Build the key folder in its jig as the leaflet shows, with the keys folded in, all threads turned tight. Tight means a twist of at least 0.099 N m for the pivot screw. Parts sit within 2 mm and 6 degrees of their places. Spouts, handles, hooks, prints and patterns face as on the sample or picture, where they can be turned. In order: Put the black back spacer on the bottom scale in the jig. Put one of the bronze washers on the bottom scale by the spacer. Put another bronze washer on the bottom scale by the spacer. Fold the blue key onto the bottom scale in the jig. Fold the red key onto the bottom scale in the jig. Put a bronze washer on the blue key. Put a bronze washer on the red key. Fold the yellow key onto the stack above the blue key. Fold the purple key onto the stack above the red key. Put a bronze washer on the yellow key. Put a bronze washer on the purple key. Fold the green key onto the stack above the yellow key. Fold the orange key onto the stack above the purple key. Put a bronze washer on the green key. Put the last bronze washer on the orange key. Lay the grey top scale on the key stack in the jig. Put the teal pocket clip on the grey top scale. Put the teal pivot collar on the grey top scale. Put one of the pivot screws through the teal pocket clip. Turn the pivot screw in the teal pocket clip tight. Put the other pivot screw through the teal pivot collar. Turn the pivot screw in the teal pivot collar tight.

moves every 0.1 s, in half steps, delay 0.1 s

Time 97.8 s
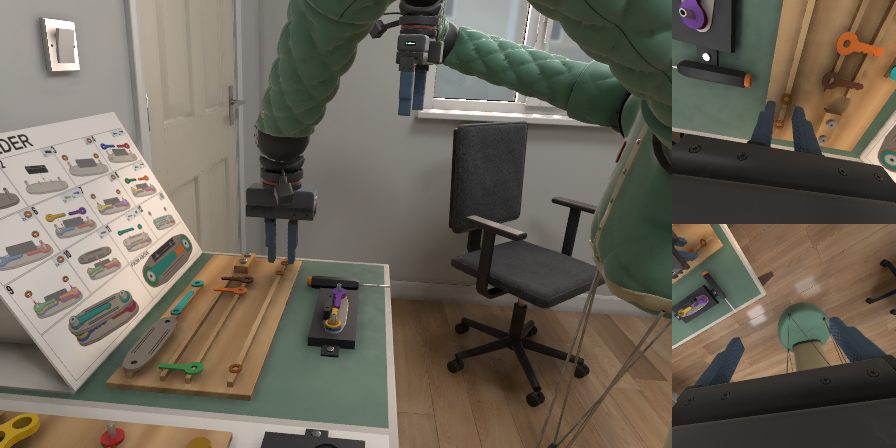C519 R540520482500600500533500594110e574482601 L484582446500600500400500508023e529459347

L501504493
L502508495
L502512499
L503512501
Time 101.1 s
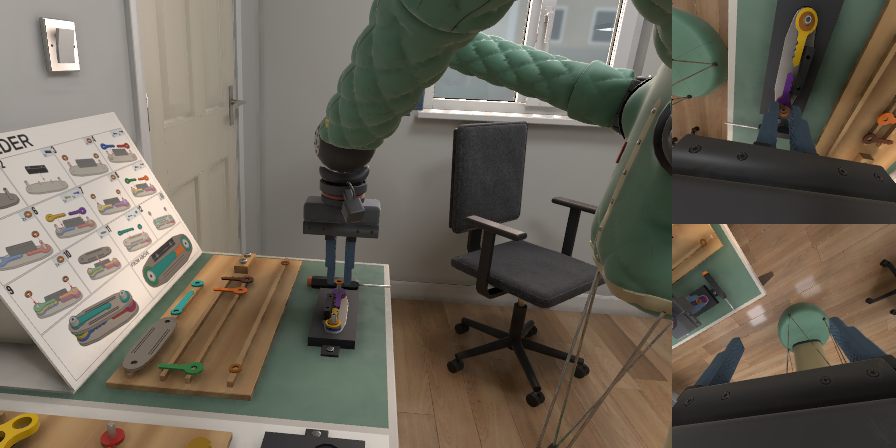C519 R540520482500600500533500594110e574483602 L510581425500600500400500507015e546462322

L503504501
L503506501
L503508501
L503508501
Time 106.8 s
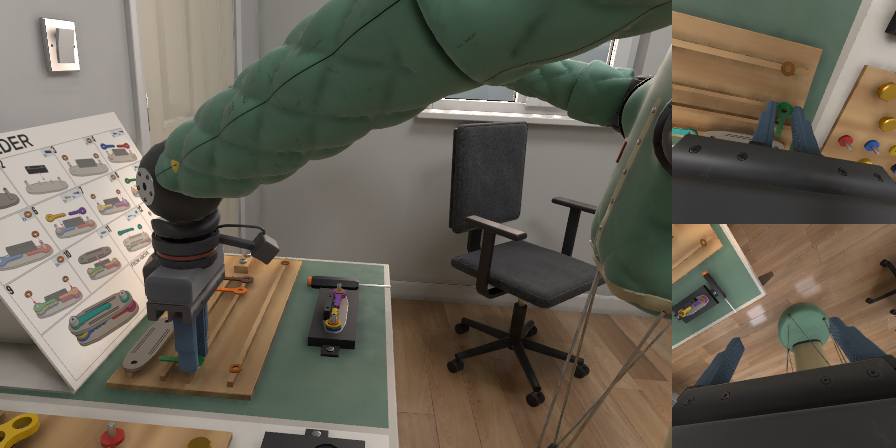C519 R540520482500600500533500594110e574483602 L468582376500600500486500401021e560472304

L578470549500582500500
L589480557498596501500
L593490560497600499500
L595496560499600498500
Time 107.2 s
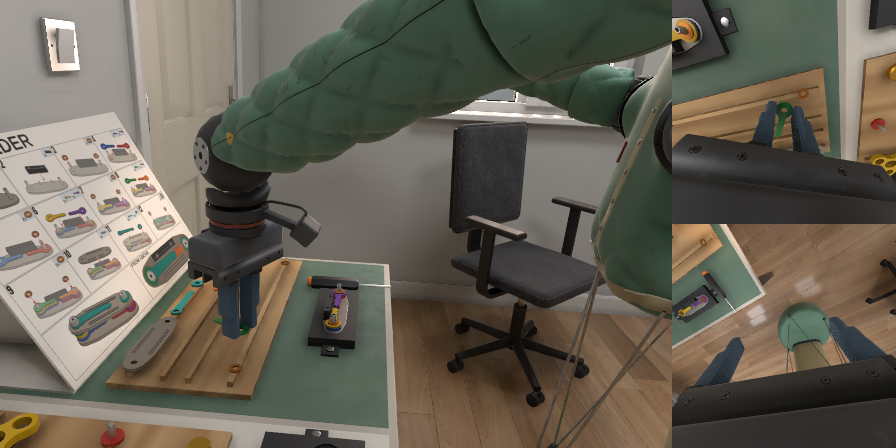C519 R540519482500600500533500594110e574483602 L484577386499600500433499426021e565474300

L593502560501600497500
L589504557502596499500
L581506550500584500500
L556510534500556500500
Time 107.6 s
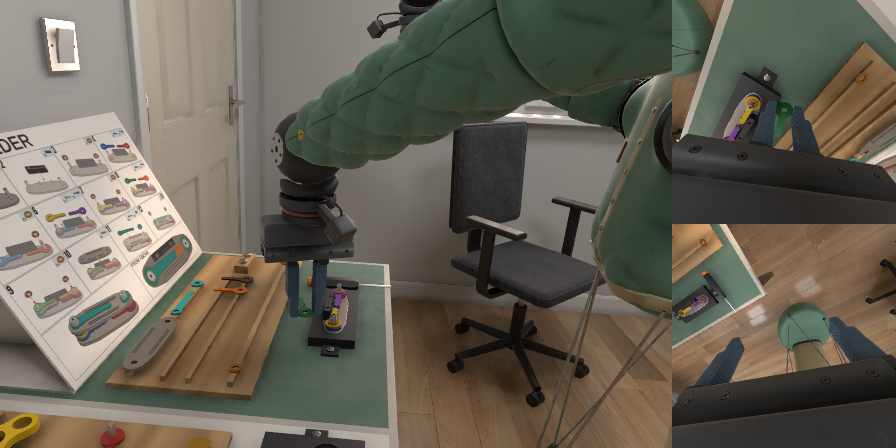C519 R540520482500600500533500594110e574483602 L502578398500600500401500488021e565475299

L529510516500530500500
L510506506
hold
L503498501500500500500
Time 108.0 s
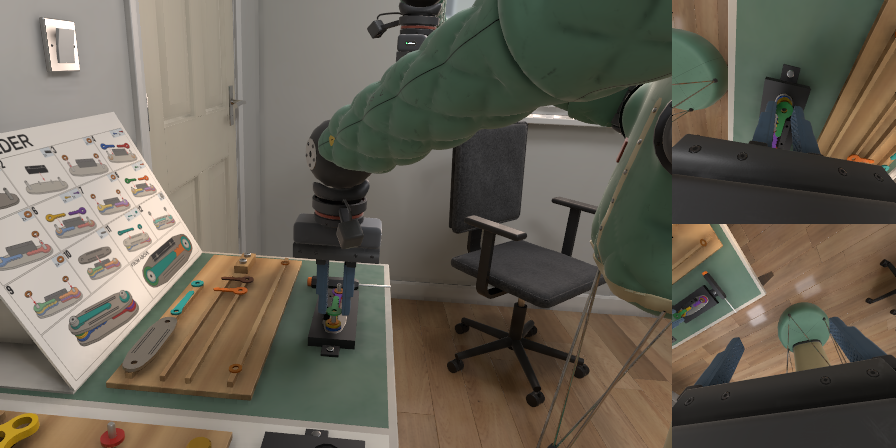C519 R540520482500600500533500594110e574483602 L508580401500600500400500508021e564475300

hold
L503496501
L502496504
L502498504500498500500
L502500504
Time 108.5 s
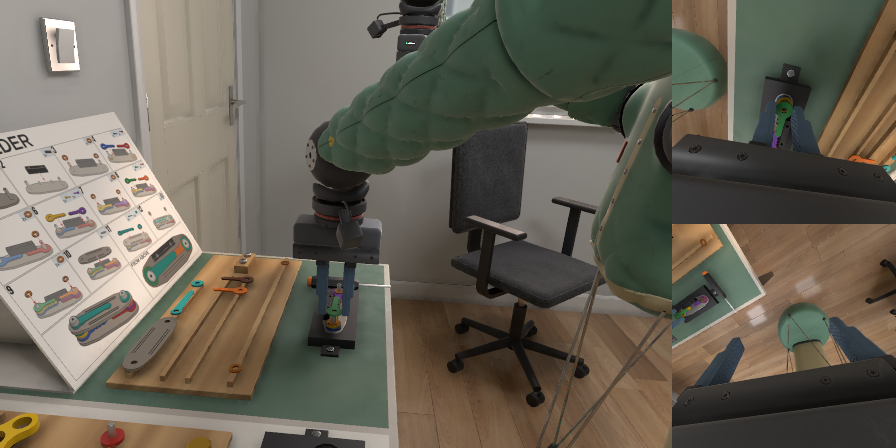C519 R540519482500600500533500594110e574483602 L508580402500600500400500508021e564475300

L503502501
L503504501
L504506500
L503506501
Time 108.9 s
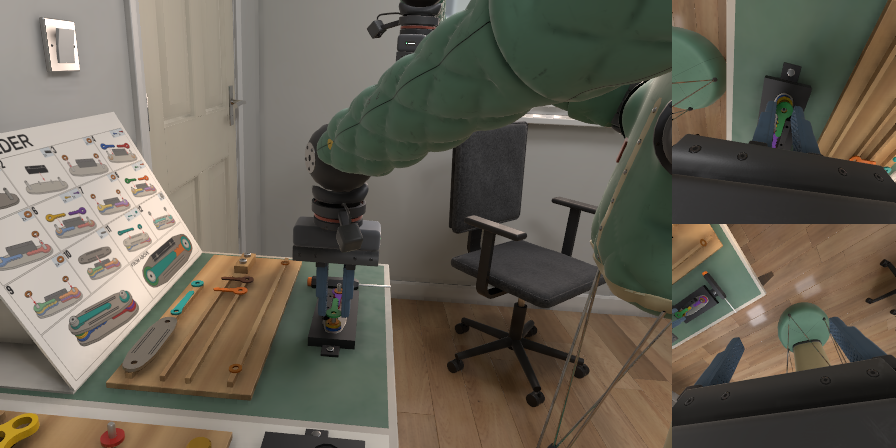C519 R540520482500600500533500594110e574483602 L508582402500600500400500507021e563475301

L503506501
L503506501
L503504501
L503502501
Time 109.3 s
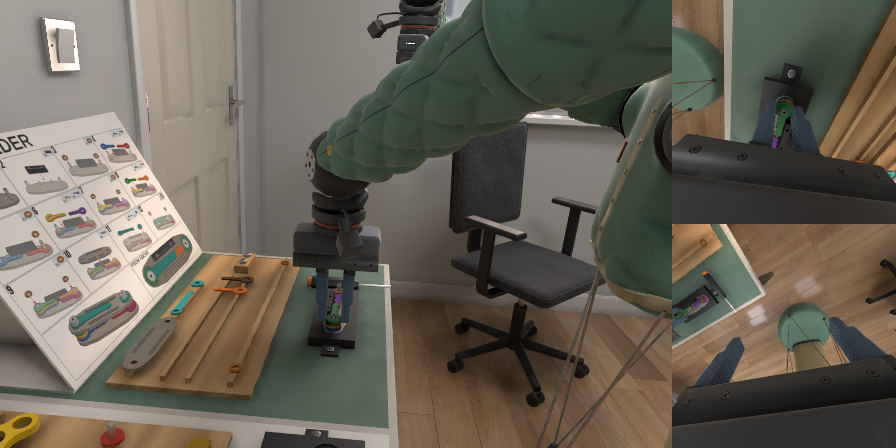C519 R540520482500600500533500594110e574483602 L508584402500600500400500507021e562475301

hold
hold
L503496501500500500510
L503496501500500500508
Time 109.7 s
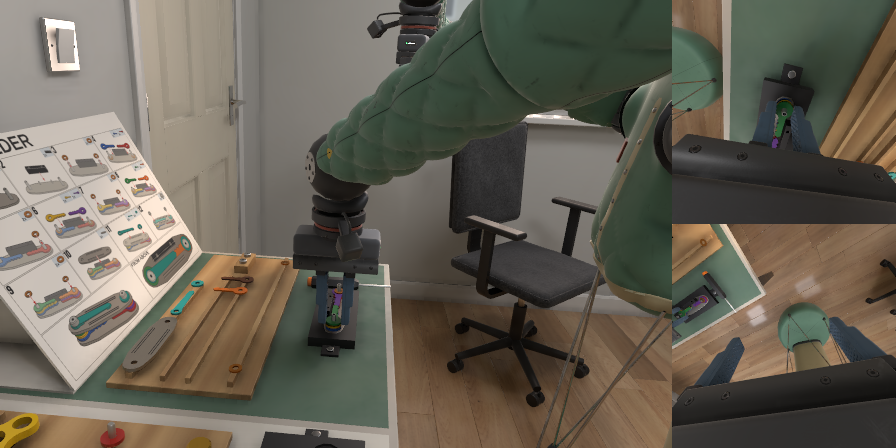C519 R540520482500600500533500594110e574483602 L508584402500600500400500507021e562475301

hold
hold
L502490499
L502476499
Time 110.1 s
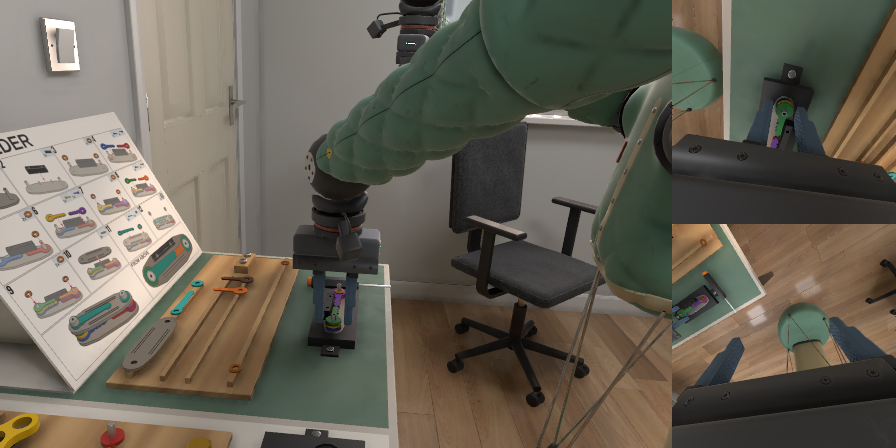C519 R540520482500600500533500594110e574483602 L508584402500600500400500507029e562475301

L497468504500506500500
L489470513500520500500
L468478526500542500500
L445482541498570501500
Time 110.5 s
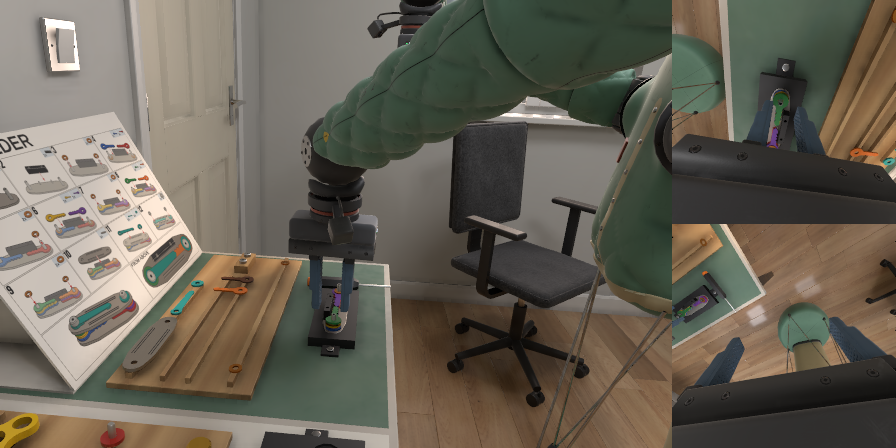C519 R540519482500600500533500594110e574483602 L504579404500600500402500522029e561472303

L428488552498590501500
L422492557500598500500
L423496556500598500500
L423498555501600502500
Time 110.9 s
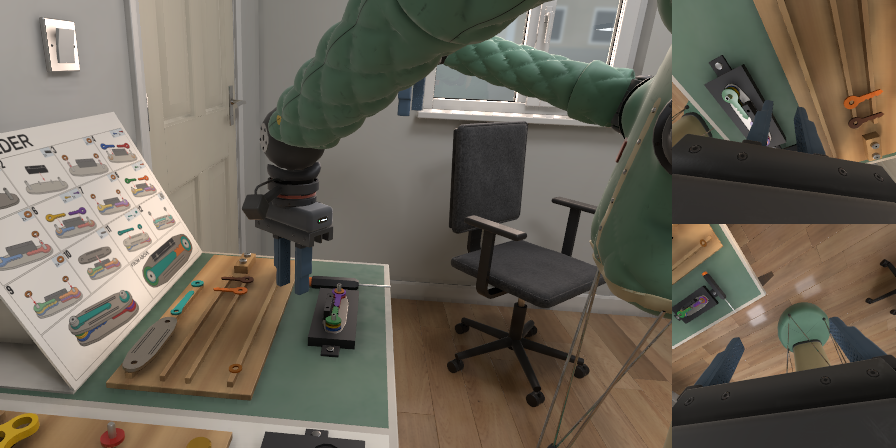C519 R540520482500600500533500594110e574483602 L488577416501600499438501579029e547466319

L426502553503596501500
L428506552503594501500
L443510542501574502500
L468514526499542503500
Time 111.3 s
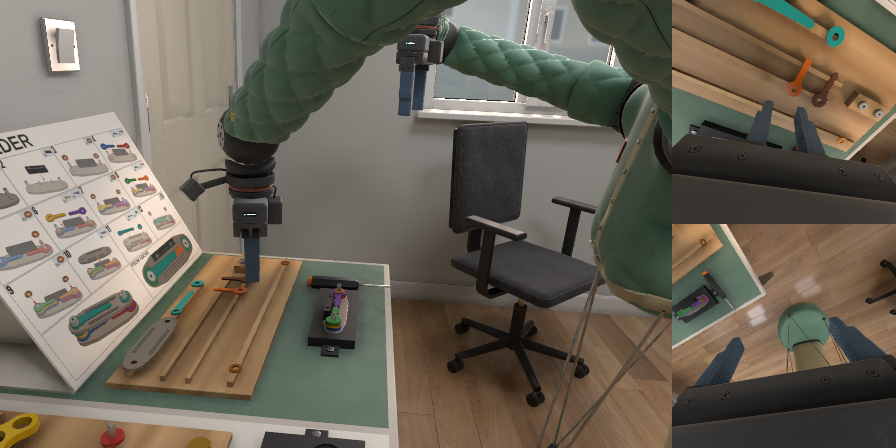C519 R540520482500600500533500594110e574482602 L473579426501600500498500600029e536467331

L489512510501518502500
L499502503501506502500
L502496499
hold
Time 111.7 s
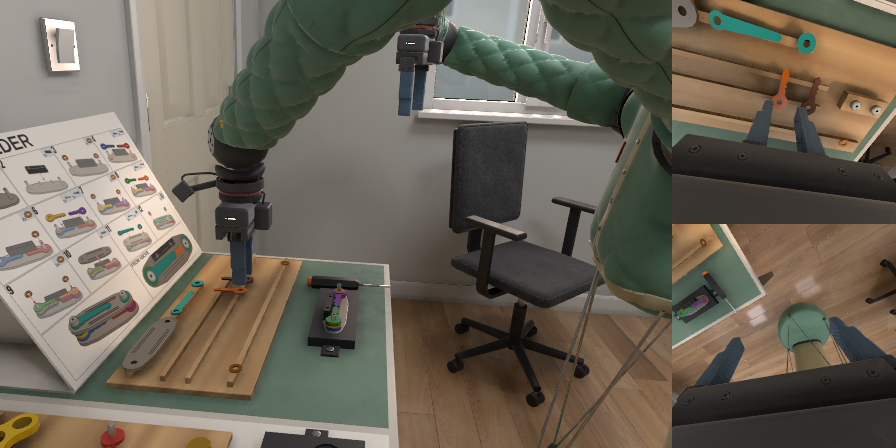C519 R540519482500600500533500594110e574482601 L471581427500600500506500600029e534468333

hold
L501500497
L501502493
L501502493500502500500
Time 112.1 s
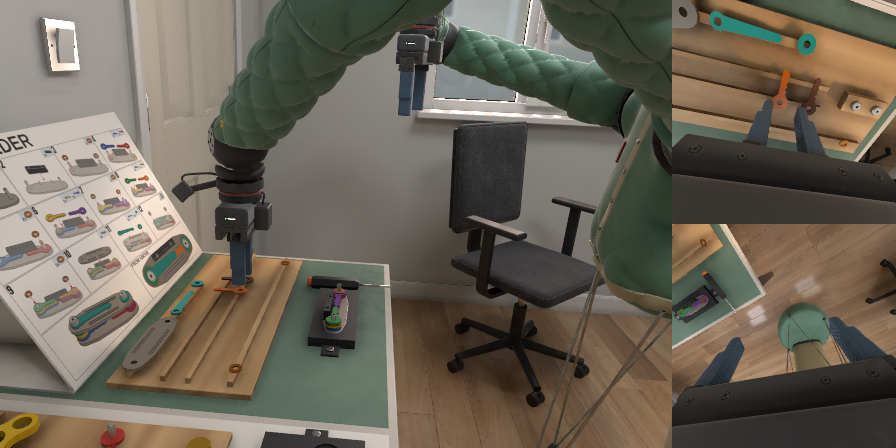C519 R540520482500600500533500594110e574482602 L471582427500600500506500600029e534469332

L501504493
L503508496
L502512499
L503512501
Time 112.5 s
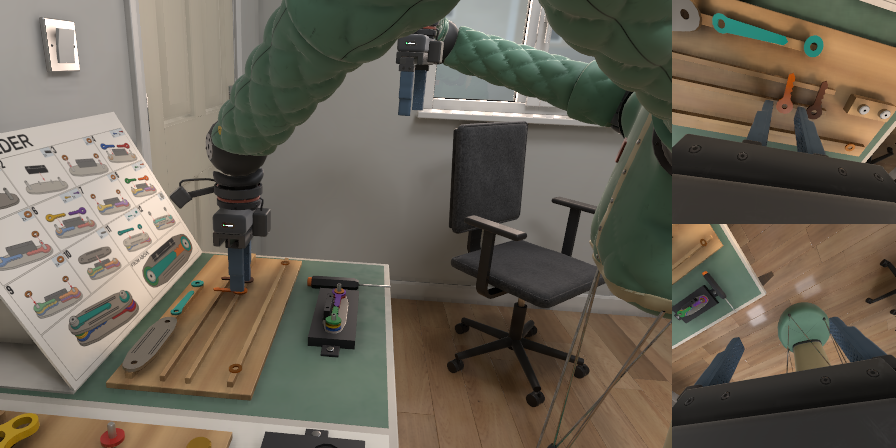C519 R540519482500600500533500594110e574482602 L471584426500600500507500600029e534470332

L503510501
L503506501
L503502501500500500471
hold
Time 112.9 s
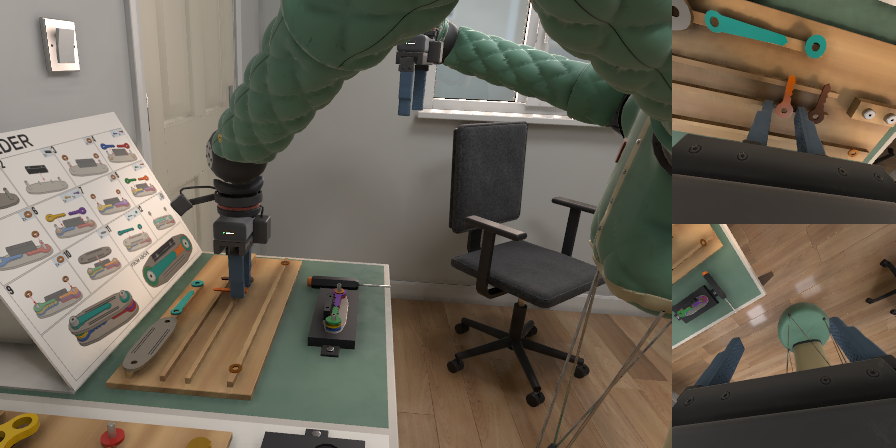C519 R540520482500600500533500594110e574482602 L471586426500600500507500600026e533470332

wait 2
L503496501
L503488501
L503478501500498500500
L513466500500488500500e502498499
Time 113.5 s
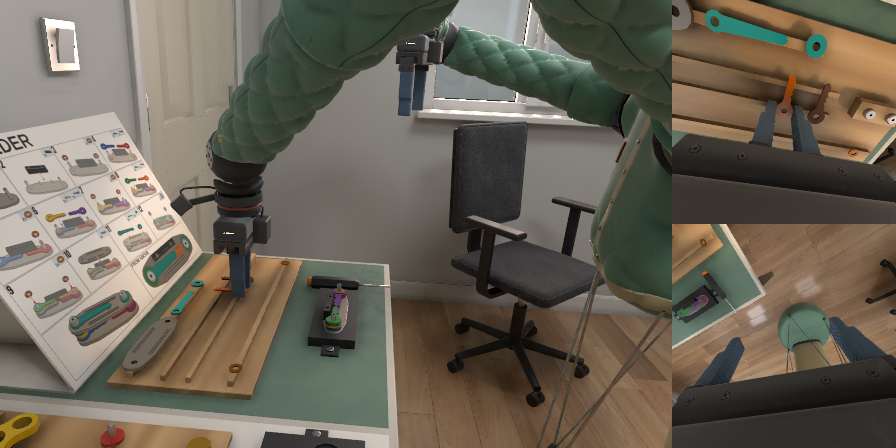C519 R540520482500600500533500594110e574482602 L471585426500600500507500600021e534470332

L528460501500472500500e508492494
L553464501500444500500
L572470500500418500500
L586482500499404498500
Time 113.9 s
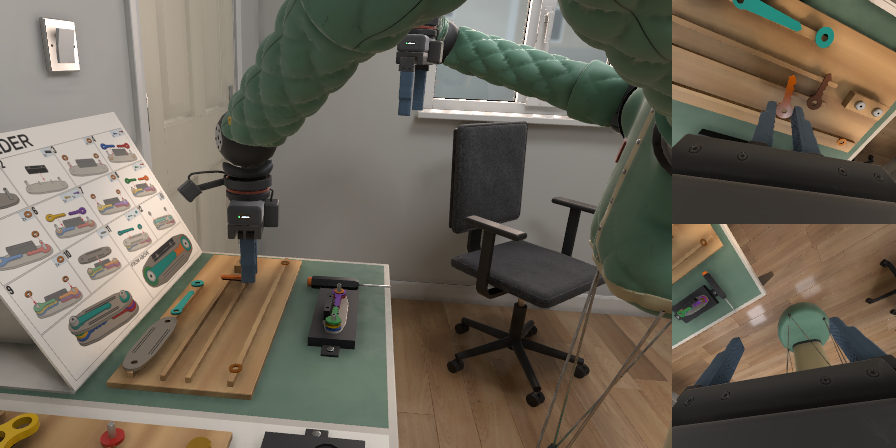C519 R540519482500600500533500594110e574482602 L478579425500600500477499597021e539465328

L586490500499404498500
L584496501500404500500
L583500499500404500500
L583504499499406498500
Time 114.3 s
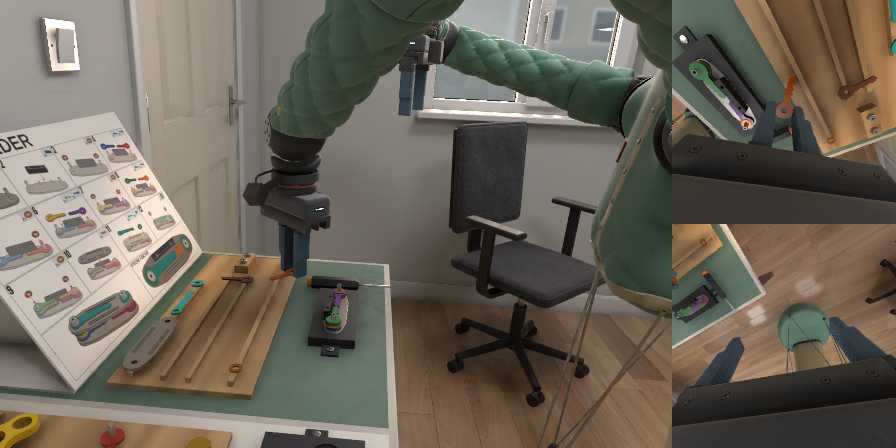C519 R540520482500600500533500594110e574482602 L496577425499600500420499560021e545459325

L577506500499414498500e505486504
L555508501500438500500
L530512500500468500500
L512508501499488498500
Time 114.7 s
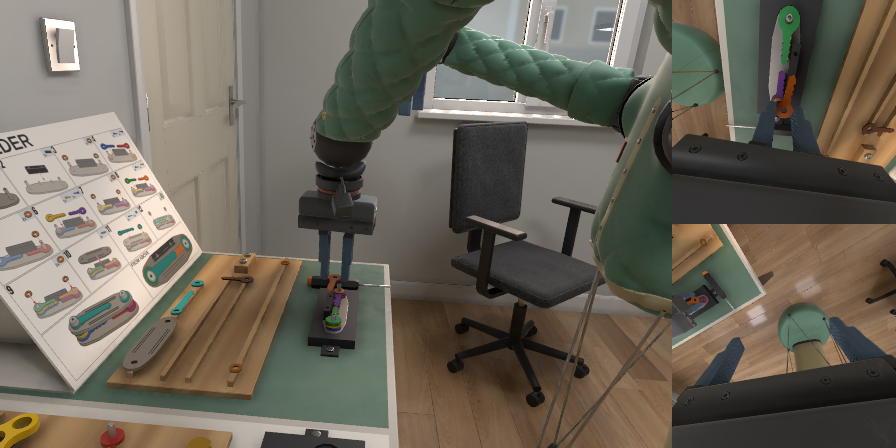C519 R540519482500600500533500594110e574482602 L509579425499600500401499511021e546456325

hold
hold
hold
hold
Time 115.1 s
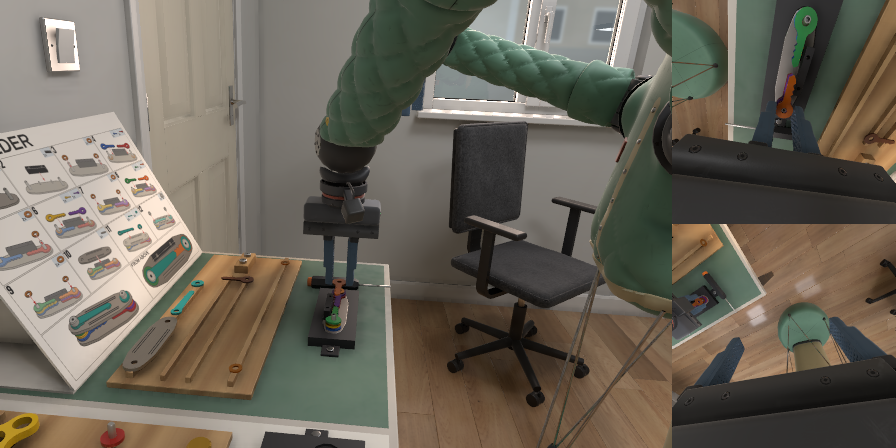C519 R540520482500600500533500594110e574482602 L510580425500600500400500508021e546456325

L502496504501498502500
L501498506501496502500
L502500504500496500500
L503502501
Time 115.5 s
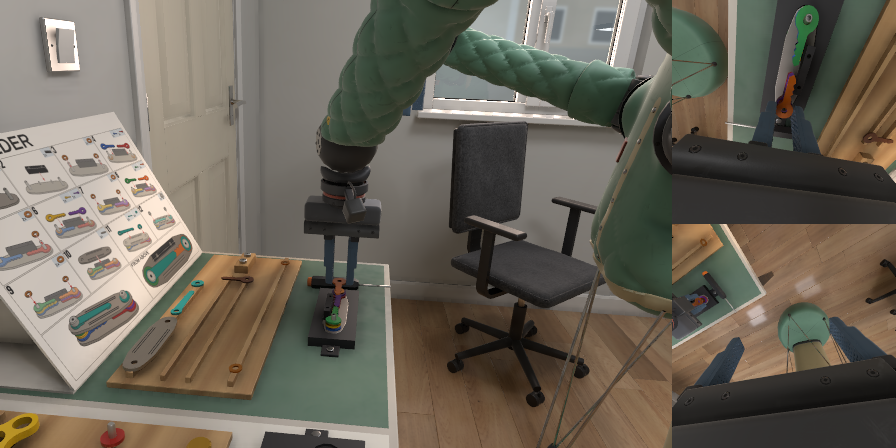C519 R540519482500600500533500594110e574482602 L510581426500600500400500506021e546456326

L503504501
L503506501
L503506501
L503506501
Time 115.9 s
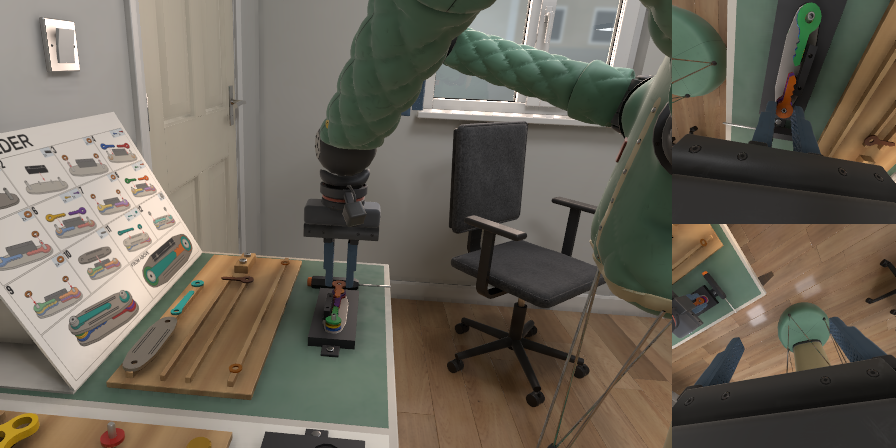C519 R540520482500600500533500594110e574482602 L510582426500600500400500506021e545457326

L503506501
L503506501
hold
hold
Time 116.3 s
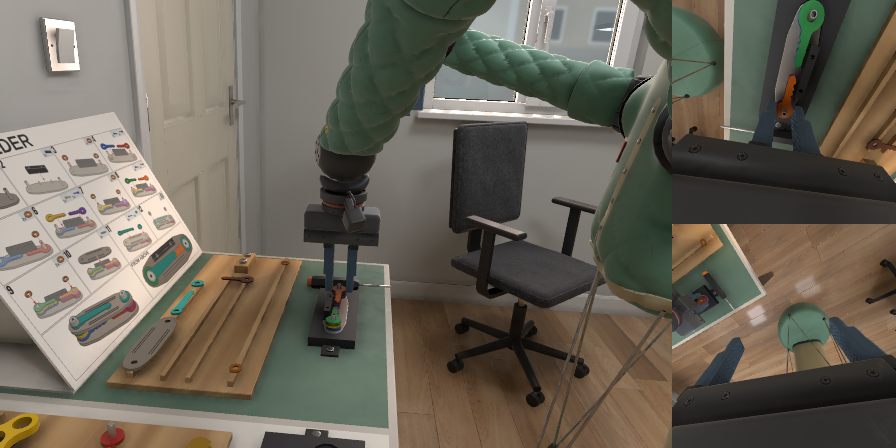C519 R540520482500600500533500594110e574482602 L510584426500600500400500506021e544457327

hold
L503498501500500500510
L503498501500500500508
hold
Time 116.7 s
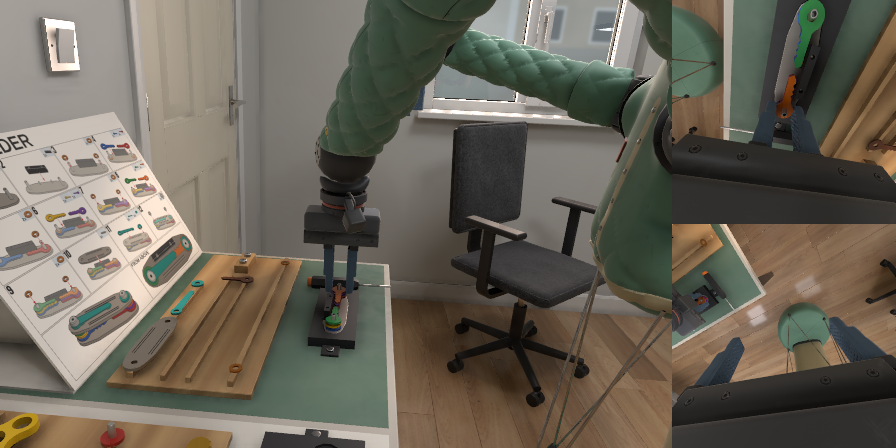C519 R540519482500600500533500594110e574482602 L510584426500600500400500506023e544457327

hold
L503490501
L503476501
L501468497
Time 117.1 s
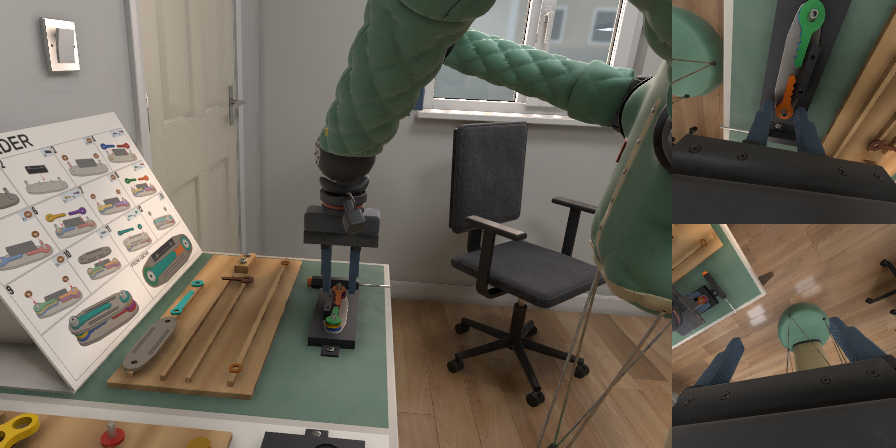C519 R540520482500600500533500594110e574482602 L510583426500600500400500506029e545457326

L494472489
L484480470
L467484443
L454486422500502500494
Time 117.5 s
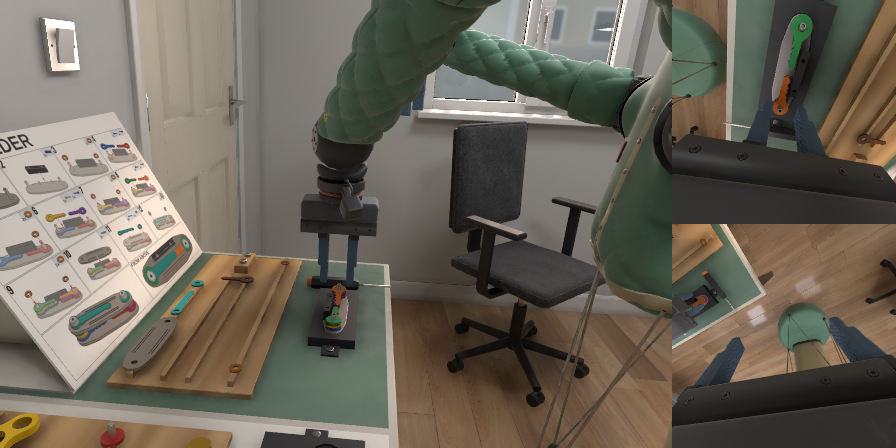C519 R540519482500600500533500594110e574482601 L507579421500600500400500506029e550459319

L450490413
L448494410
L448496410
L445498409
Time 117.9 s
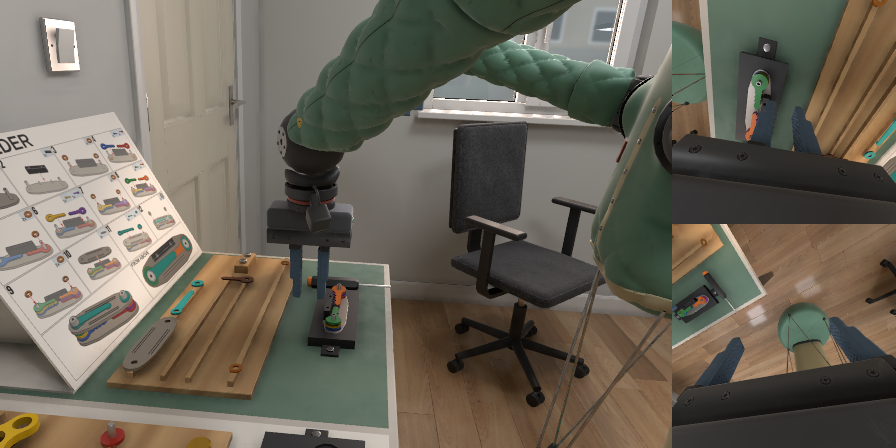C519 R540519482500600500533500594110e574483602 L496577403500600501400500507023e560467306

L446500411
L451504415
L453508419
L465510437498502501500
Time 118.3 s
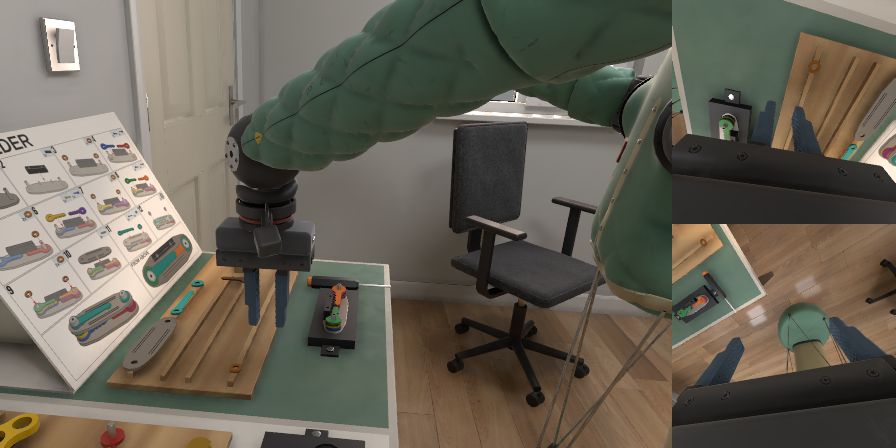C519 R540520482500600500533500594110e574483602 L484579384501600501400501507023e566476298

L480512463
L493508488
L501502497
hold
